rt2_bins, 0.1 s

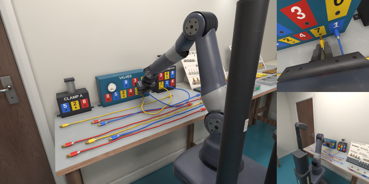R 599 64 53, 65 1 -76, 1 -100 -1, 15. Base. Camera -254 509 398, 85 -42 -33, -47 -88 -7

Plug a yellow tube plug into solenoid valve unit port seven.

0 130 128 128 128 128 128 255 128 128 128
